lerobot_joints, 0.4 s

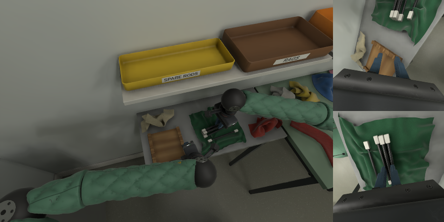R joints 81 39 -77 112 86 -99 -30, 706 -98 50, 1 0 -100, 98 21 1, 13. L joints 95 45 -96 139 52 -87 19, 615 87 74, 62 -5 -79, -78 -21 -59, 34. Torso joints 456. Base. Camera 417 211 748, 52 -9 -85, -21 -98 -3
{"right_j1.pos": 81.3, "right_j2.pos": 39.1, "right_j3.pos": -77.1, "right_j4.pos": 112.3, "right_j5.pos": 85.7, "right_j6.pos": -99.1, "right_j7.pos": -29.9, "right_grip.pos": 12, "left_j1.pos": 95.2, "left_j2.pos": 44.6, "left_j3.pos": -95.8, "left_j4.pos": 139.4, "left_j5.pos": 52.0, "left_j6.pos": -86.8, "left_j7.pos": 18.5, "left_grip.pos": 31, "t1.pos": 455.6, "forward.pos": 0.0, "left.pos": 0.0, "turn_left.pos": 0.0}

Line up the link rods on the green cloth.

{"right_j1.pos": 82.0, "right_j2.pos": 39.5, "right_j3.pos": -76.3, "right_j4.pos": 113.2, "right_j5.pos": 86.9, "right_j6.pos": -100.0, "right_j7.pos": -29.3, "right_grip.pos": 16, "left_j1.pos": 95.2, "left_j2.pos": 44.6, "left_j3.pos": -95.8, "left_j4.pos": 139.4, "left_j5.pos": 52.0, "left_j6.pos": -86.8, "left_j7.pos": 18.5, "left_grip.pos": 31, "t1.pos": 455.6, "forward.pos": -0.1, "left.pos": 0.0, "turn_left.pos": 0.0}
